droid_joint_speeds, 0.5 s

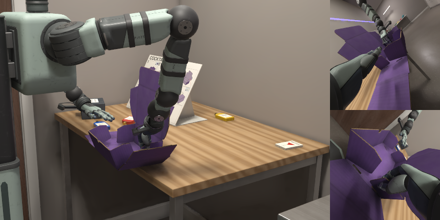R joints 108 27 7 121 -25 7 -113, 350 -125 807, 11 4 -99, 11 99 5, 0, tips 14 34 104, 17 44 105, 4 44 105, -11 43 102. L joints 89 71 29 107 -13 -32 -125, 325 218 805, 2 -44 -90, -30 85 -43, 24, tips 46 -87 62, 23 -120 81, 4 -127 89, -15 -121 82. Torso joints 761. Base. Camera -357 -1296 1307, 54 81 -25, 83 -55 1

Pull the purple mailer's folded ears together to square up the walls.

[0.00, 0.00, 0.00, 0.00, 0.00, 0.00, 0.00, 1.00, 0.000, 0.000, 0.000, 0.000, 0.004, 0.002, 0.000, 0.000, 0.000, 0.001, -0.002, -0.002, -0.24, -0.40, 0.16, -0.16, -0.17, -0.28, -0.21, 0.70, 0.000, 0.000, 0.000, 0.000, 0.000, 0.000, 0.000, 0.000, 0.000, 0.000, 0.000, 0.000, -0.001, 0.000, 0.000, 0.000]
